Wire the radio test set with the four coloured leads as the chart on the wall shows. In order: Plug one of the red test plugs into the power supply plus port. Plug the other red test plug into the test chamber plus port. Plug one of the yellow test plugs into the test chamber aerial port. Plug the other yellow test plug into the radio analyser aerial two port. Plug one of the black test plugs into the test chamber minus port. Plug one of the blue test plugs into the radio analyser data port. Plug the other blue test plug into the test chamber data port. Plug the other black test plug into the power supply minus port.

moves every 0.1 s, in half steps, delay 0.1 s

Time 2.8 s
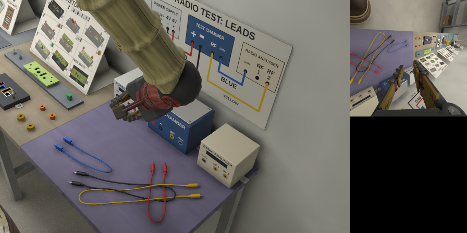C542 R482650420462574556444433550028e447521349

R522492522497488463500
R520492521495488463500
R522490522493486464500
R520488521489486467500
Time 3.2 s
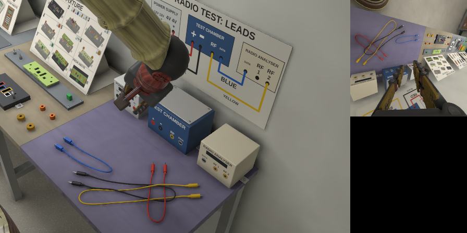C542 R486649425477583551425452545028e440518350

R524488522487486469500
R524490524484484470500
R526490525481480473500
R525490527478478476500
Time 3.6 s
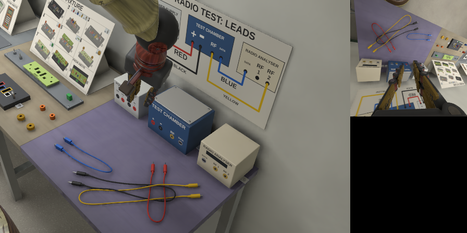C542 R491648430491591540412474539028e436516353

R526490525477478480500
R524490524476476484500
R522490522475476486500
R520490521474474490500
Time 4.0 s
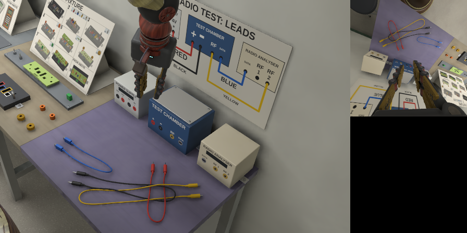C542 R497646436498597523404492525028e437516360

R521490519475474494500
R523490520477474495500
R518492516480478496500
R512494510485484500500
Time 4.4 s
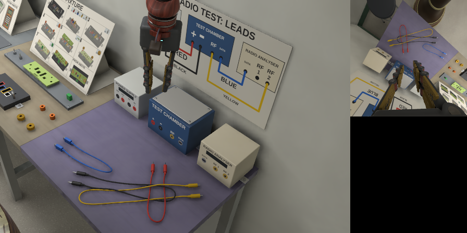C542 R502645441500600505400500508028e440520370

R505494504494490500500
R501496498498496499500
hold
hold
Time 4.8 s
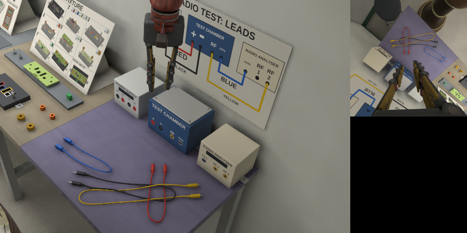C542 R503645442500600500400500502028e442522373

hold
hold
hold
R500494494
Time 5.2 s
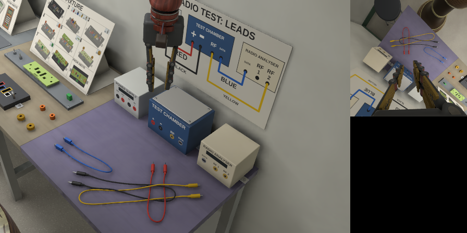C542 R503645442500600500400500502028e442522374

R500494494
hold
hold
hold
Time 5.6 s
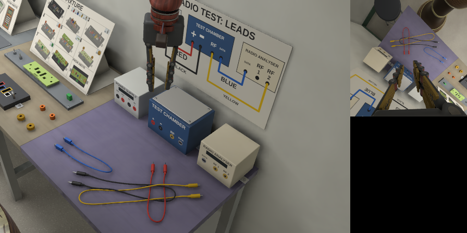C542 R503644442500600500400500502028e442522373

R501498498
R499504497e508514509
R499514496e506524508
R499524496e506534506
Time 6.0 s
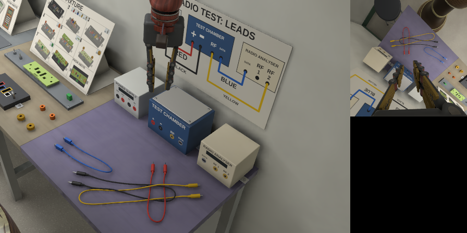C542 R503645442500600500400500502028e442522373

R499530496e506542506
R499536497e506546508
R499544496e510550509
R501548496e511552512
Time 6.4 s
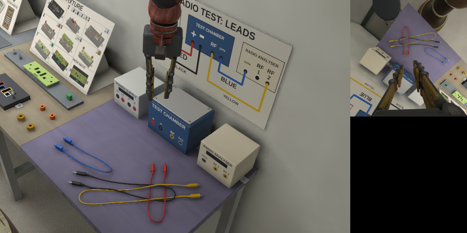C542 R503653442500600500400500502028e442529373

R501544496e510550509
R501538498e506548508
R499534497e506546506
R499534497e506546506
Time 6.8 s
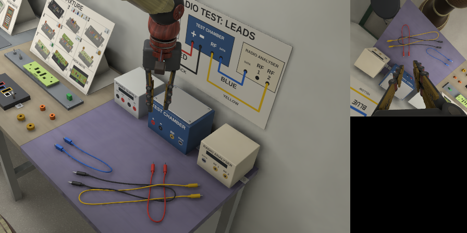C542 R503663442500600500400500502028e443538374

R499534497e506546506
R501538496e508548509
R501538496e508546509
R501532496e506544506
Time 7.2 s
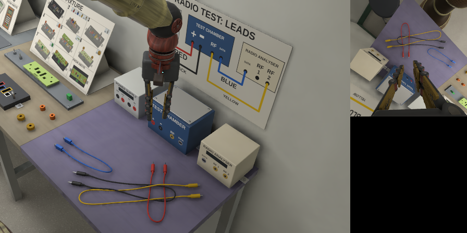C542 R503671442500600500400500502028e443546374

R499532497e504544506
R499534497e506546506
R499538497e508546509
R501534498e506544506
